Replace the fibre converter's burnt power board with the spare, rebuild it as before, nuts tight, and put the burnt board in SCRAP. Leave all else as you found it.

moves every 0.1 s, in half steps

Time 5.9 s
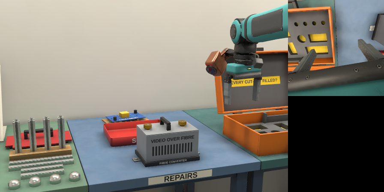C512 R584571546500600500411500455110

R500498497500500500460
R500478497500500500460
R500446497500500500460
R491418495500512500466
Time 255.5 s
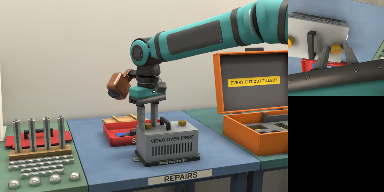C512 R504585520500600500429500429038

R501498498500360500500
R501498498500360500500
R501498498500360500500
R501498498500360500500
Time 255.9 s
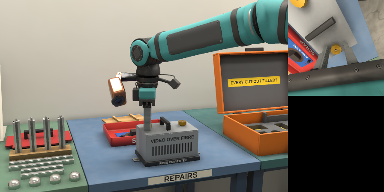C512 R504585520500600500494500400038

R503498500500360500500
R503498500498360499500
R503496500498360499500
R501496498498360499500
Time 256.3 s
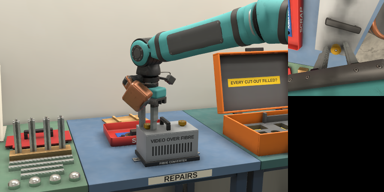C512 R504585520500600500577500436038

R501498498500360500500
R501498498500360500500
R501498498500360500500
R501498498500368500500
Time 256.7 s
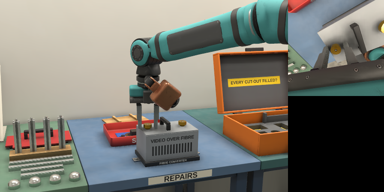C512 R504585520500600500599500515038

R501498498500408500500
R501498498500452500500
hold
hold
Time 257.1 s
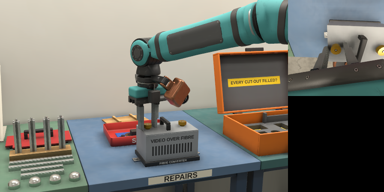C512 R504585520500600500585500553038

hold
R503498500500546500462
R503498500500592500500
R501498498500628500500
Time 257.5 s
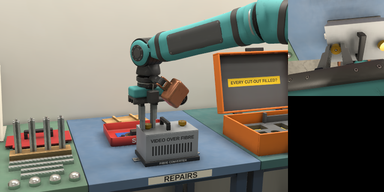C512 R504585520500600500594500534025

R503498500500638500500
R501498498500640500500
R501498498500642500500
R501498498500640500500
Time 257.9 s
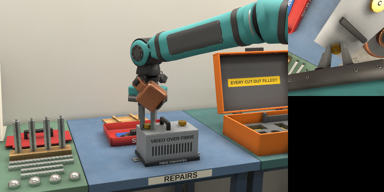C512 R504585520500600500589500453024

R501498498500640500500
R503498500500640500500
R503498500500640500500
R503498500500640500500
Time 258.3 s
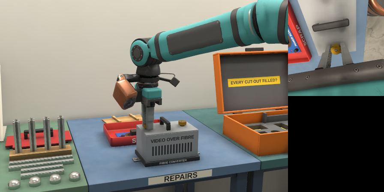C512 R504585520500600500525500403024

R501498498500640500500
R501498498500640500500
R501498498500640500500
R501498498500640500500
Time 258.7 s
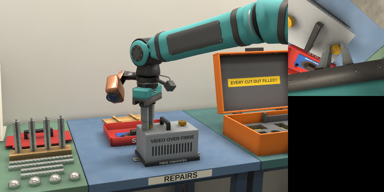C512 R504585520500600500445500416024

R503498500500640500500
R503498500500640500500
R503498500501640498500
R503498500501640498500
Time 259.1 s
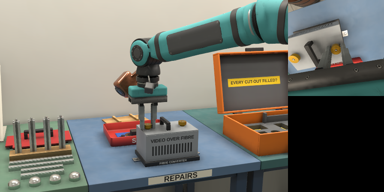C512 R504585520500600499401500484024

R503498500501640498500
R503498500501640498500
R503498500501640498500
R503498500501640498500
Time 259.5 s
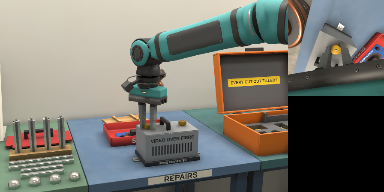C512 R504585520500600500416500554024

R501498498501640498500
R501498498500640500500
R501498498500640500500
R501498498500640500500
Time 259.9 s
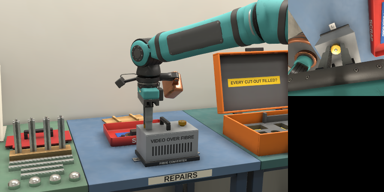C512 R504585520500600500484500599023

R501498498500634500500
R501498498500594500500
R501498498500550500500
hold
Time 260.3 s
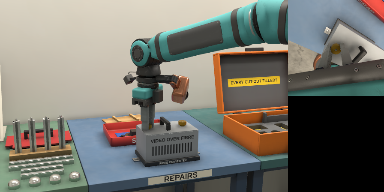C512 R504585520500600500553500585023

hold
hold
R501498498500454500515
R501498498500410500500
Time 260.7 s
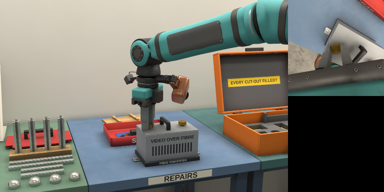C512 R504585520500600500550500587031

R503498500500374500500
R503498500500366500500
R503498500500364500500
R501498498500362500500
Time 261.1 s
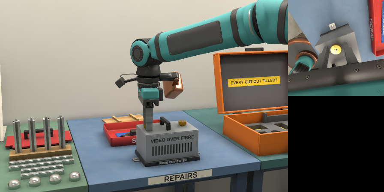C512 R504585520500600500476500597038

R501498498500362500500
R501496498502362501500
R501496498502364501500
R501496498502364501500
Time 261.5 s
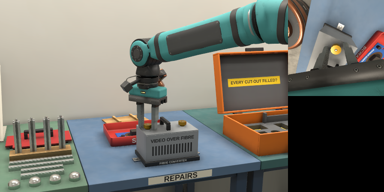C512 R504585520500600500413500548038

R501498498500364500500
R503498500500364500500
R503498500499364502500
R503498500499364502500
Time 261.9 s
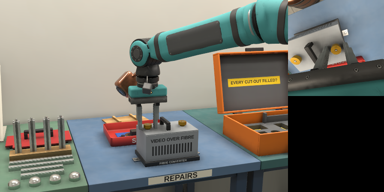C512 R504585520500600500405500470038

R501498498499362502500
R501498498500362500500
R501498498500362500500
R501498498500364500500
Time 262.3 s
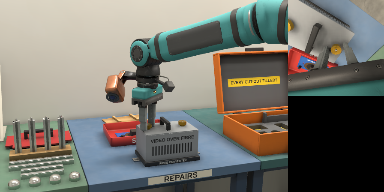C512 R504585520500600500457500410038

R501498498499364502500
R501498498499364502500
R503498500500364500500
R503498500500370500500
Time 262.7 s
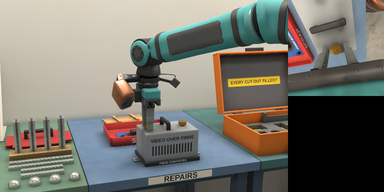C512 R504585520500600500536500407038

R501496498500408500500
hold
hold
hold
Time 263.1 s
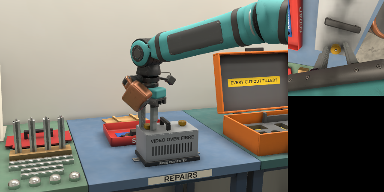C512 R504585520500600500570500428038

R503498500500500500500
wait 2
R501498498500544500462
R501498498500588500500
R501498498500622500500
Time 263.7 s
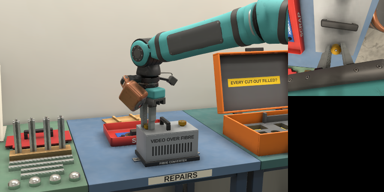C512 R504585520500600500553500415025

R501498498500632500500
R501498498500634500500
R501498498500634500500
R501498498500634500500
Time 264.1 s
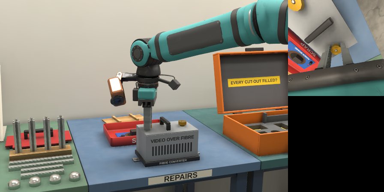C512 R504585520500600500478500403025

R501498498500634500500
R501498498500634500500
R501498498500634500500
R503498500500634500500
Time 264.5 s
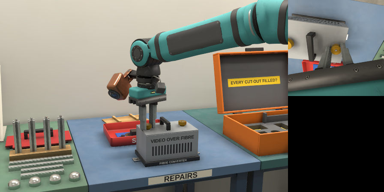C512 R504585520500600500415500448025

R503498500500634500500
R503498500500634500500
R503498500500634500500
R503498500500632500500
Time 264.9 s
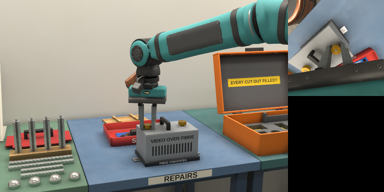C512 R504585520500600500403500525025

R503498500500632500500
R503498500500634500500
R503498500500628500500
R503498500501592498500
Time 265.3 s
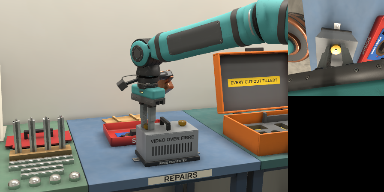C512 R504585520500600500448500586025

hold
hold
R501498498500502500500
hold
R501498498500506500500
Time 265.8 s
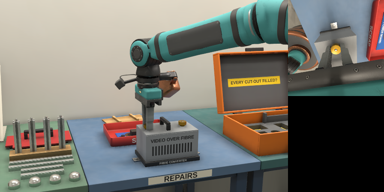C512 R504585520500600500467500595023

R501498498500534500500
R501498498500560500500
R501498498500558500500
hold
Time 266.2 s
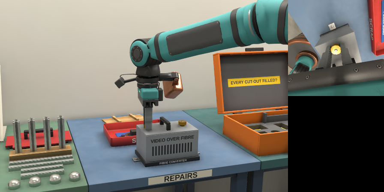C512 R504585520500600500490500600023

hold
hold
hold
R503498500500538500500
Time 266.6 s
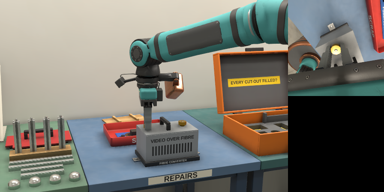C512 R504585520500600500495500600023

R503498500500566500500
R503498500500564500500
hold
R501498498500516500500
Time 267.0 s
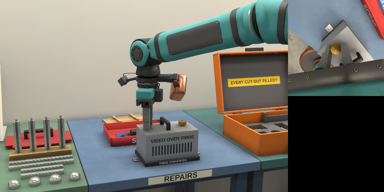C512 R504585520501600500524500597025

hold
hold
hold
R501496498500502500520
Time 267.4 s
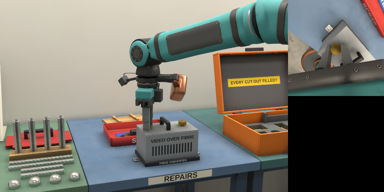C512 R504585520501600500526500597024

hold
hold
hold
R503496500
R503482500
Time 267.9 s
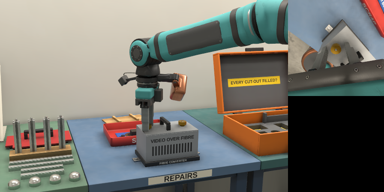C512 R504585520501600500527500596044

R504460498
R508426491
R516398484502500501540
R523378475502500501540
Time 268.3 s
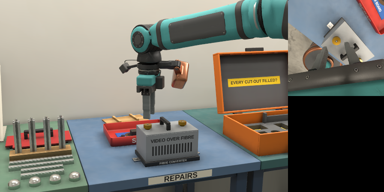C512 R506572518500600500527500596044

R527374473500500500540
R527384473500500500540
R524402478500500500540
R517436483499500502540
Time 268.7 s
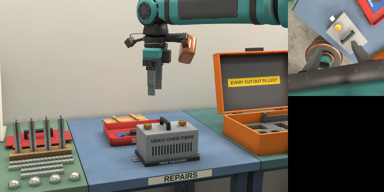C512 R510554514500600501527499596087

R509468492499500502524
hold
hold
hold
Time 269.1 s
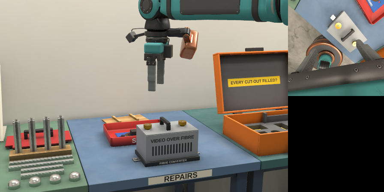C512 R510551514500600500527500596100

hold
hold
hold
hold
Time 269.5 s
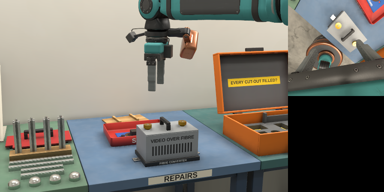C512 R510551514500600500527500596100

hold
hold
hold
hold
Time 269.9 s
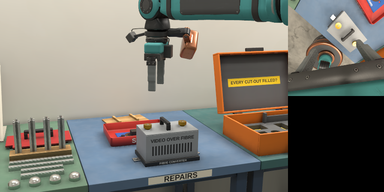C512 R510551514500600500527500596100

done
